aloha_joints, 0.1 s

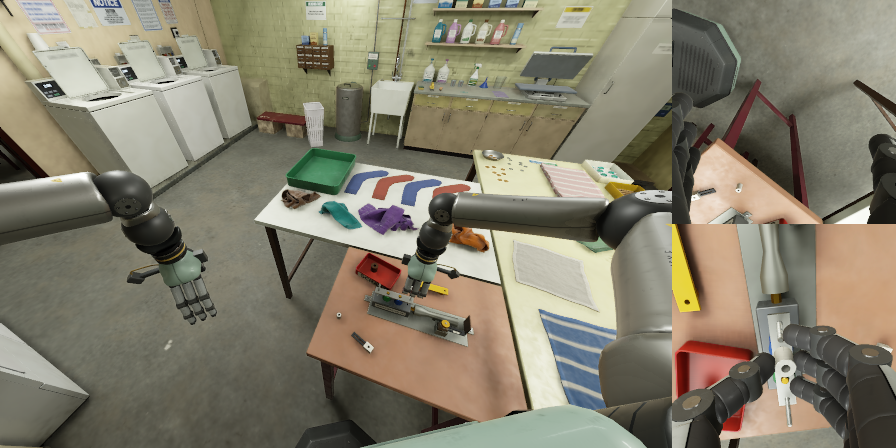R joints 91 55 -113 102 -69 -1 -14, 476 -320 1014, -6 3 -100, -87 49 6, 11, tips 0 -15 145, 23 9 145, 0 14 147, -23 11 145. L joints 112 50 -119 111 -73 8 -17, 497 283 1132, 1 -1 -100, 97 26 1, 126, tips 0 76 145, 23 -74 147, 0 -74 147, -23 -74 147. Torso joints 925. Base. Camera 137 -13 1657, 72 -12 -69, -16 -99 0
[1.950, 0.878, -2.078, 1.931, -1.281, 0.144, -0.296, 1.00, 0.000, 0.076, 0.145, 0.023, -0.074, 0.147, 0.000, -0.074, 0.147, -0.023, -0.074, 0.147, 1.586, 0.957, -1.967, 1.787, -1.209, -0.013, -0.247, 0.09, 0.000, -0.015, 0.145, 0.023, 0.009, 0.145, 0.000, 0.014, 0.147, -0.023, 0.011, 0.145, 0.925, 0.000, 0.000, 0.000]

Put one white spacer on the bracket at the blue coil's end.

[1.951, 0.878, -2.078, 1.932, -1.281, 0.144, -0.297, 1.00, 0.000, 0.076, 0.145, 0.023, -0.074, 0.147, 0.000, -0.074, 0.147, -0.023, -0.074, 0.147, 1.575, 0.971, -1.974, 1.782, -1.196, -0.021, -0.276, 0.00, 0.000, -0.011, 0.143, 0.023, 0.008, 0.145, 0.000, 0.008, 0.145, -0.023, 0.011, 0.145, 0.925, 0.000, 0.000, 0.000]
